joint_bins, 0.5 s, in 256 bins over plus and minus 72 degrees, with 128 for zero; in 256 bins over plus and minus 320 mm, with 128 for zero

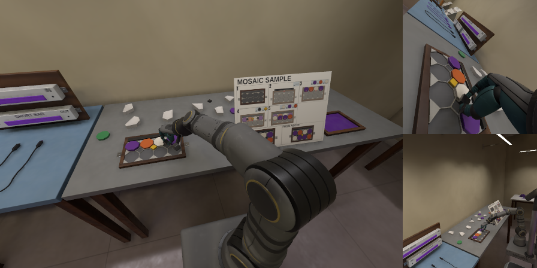R joints -34 -1 -19 116 52 29 -69, 470 198 891, 16 16 -97, 69 69 23, 7, tips 13 25 104, 13 53 105, 6 37 53. Torso joints 368. Base. Head -12 44. Camera 20 142 1345, 70 -15 -69, -21 -98 0

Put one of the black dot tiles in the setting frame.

128 129 128 131 135 126 120 0 128 128 128 128 128 128 128 128 128 128 128 128 128 128 128
